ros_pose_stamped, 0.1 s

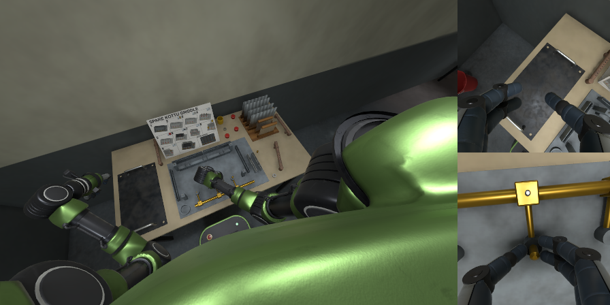R 393 -58 46, 1 10 -100, 1 100 10, 15, tips 0 -17 146, 12 14 146, -12 15 146. L 482 414 356, 32 30 -90, 57 -82 -7, 30, tips 0 24 146, 12 -23 147, -12 -23 147. Base. Camera 94 -24 1003, 44 -19 -88, -39 -92 0
right_pose: {position: {x: 0.3933, y: -0.0585, z: 0.0464}, orientation: {x: 0.003, y: 0.999, z: 0.049, w: 0.005}}
right_gripper: {position: 0.0152}
right_thumb: {thumb_x: 0.0000, thumb_y: -0.0174, thumb_z: 0.1459}
right_index: {index_x: 0.0115, index_y: 0.0144, index_z: 0.1462}
right_middle: {middle_x: -0.0115, middle_y: 0.0155, middle_z: 0.1461}
left_pose: {position: {x: 0.4819, y: 0.4138, z: 0.3559}, orientation: {x: -0.931, y: -0.287, z: -0.203, w: 0.098}}
left_gripper: {position: 0.0299}
left_thumb: {thumb_x: 0.0000, thumb_y: 0.0238, thumb_z: 0.1455}
left_index: {index_x: 0.0115, index_y: -0.0233, index_z: 0.1467}
left_middle: {middle_x: -0.0115, middle_y: -0.0233, middle_z: 0.1467}
base: {forward: 0.0000, left: 0.0000, turn_left: 0.000}

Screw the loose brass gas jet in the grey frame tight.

right_pose: {position: {x: 0.3938, y: -0.0607, z: 0.0468}, orientation: {x: -0.286, y: 0.958, z: 0.003, w: -0.001}}
right_gripper: {position: 0.0155}
right_thumb: {thumb_x: 0.0000, thumb_y: -0.0172, thumb_z: 0.1455}
right_index: {index_x: 0.0115, index_y: 0.0149, index_z: 0.1463}
right_middle: {middle_x: -0.0115, middle_y: 0.0147, middle_z: 0.1460}
left_pose: {position: {x: 0.4814, y: 0.4141, z: 0.3560}, orientation: {x: -0.931, y: -0.286, z: -0.203, w: 0.098}}
left_gripper: {position: 0.0300}
left_thumb: {thumb_x: 0.0000, thumb_y: 0.0239, thumb_z: 0.1452}
left_index: {index_x: 0.0115, index_y: -0.0233, index_z: 0.1462}
left_middle: {middle_x: -0.0115, middle_y: -0.0233, middle_z: 0.1462}
